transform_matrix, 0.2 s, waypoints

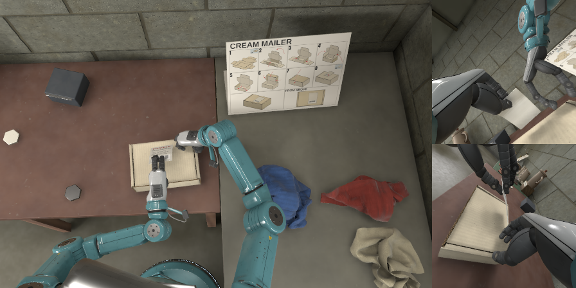R 577 -62 109, 0 0 -100, 21 98 0, 33, tips 15 23 124, 21 71 126, 4 71 126. L 510 22 178, 86 13 -50, -50 -7 -87, 0, tips 15 -40 124, 20 -50 125, 3 -49 125. Base. Camera 169 -182 1384, 32 3 -95, 7 -100 0
right matrix: -0.977 0.213 0.002 0.577 0.213 0.977 -0.001 -0.062 -0.002 -0.001 -1.000 0.109; gripper: 0.033; thumb: 0.015 0.023 0.124; index: 0.021 0.071 0.126; middle: 0.004 0.071 0.126
left matrix: 0.152 -0.496 0.855 0.510 -0.988 -0.075 0.133 0.022 -0.002 -0.865 -0.501 0.178; gripper: 0.000; thumb: 0.015 -0.040 0.124; index: 0.020 -0.050 0.125; middle: 0.003 -0.049 0.125
base: 0.000 0.000 0.000

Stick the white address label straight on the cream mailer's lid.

right matrix: -0.977 0.212 0.001 0.586 0.212 0.977 -0.001 -0.065 -0.001 -0.001 -1.000 0.127; gripper: 0.032; index: 0.021 0.070 0.126; middle: 0.004 0.070 0.125
left matrix: 0.152 -0.496 0.855 0.516 -0.988 -0.075 0.133 0.023 -0.002 -0.865 -0.502 0.179; thumb: 0.019 -0.056 0.118; index: 0.020 -0.037 0.120; middle: 0.005 -0.045 0.123
